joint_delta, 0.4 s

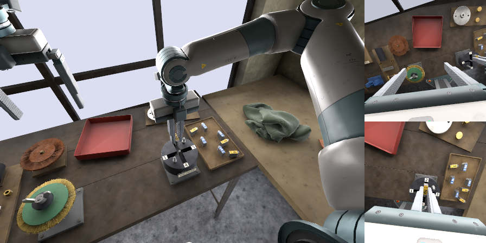R joints 106 32 -103 125 -82 79 -96, 473 -106 950, 0 0 -100, 12 -99 0, 13. L joints 110 42 -83 111 -68 103 -107, 519 199 1123, 0 0 -100, 0 -100 0, 128. Torso joints 661. Base. Camera 133 -23 1388, 67 -20 -72, -29 -96 0

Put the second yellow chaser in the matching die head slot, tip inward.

R488499494503482494506487 B500500500
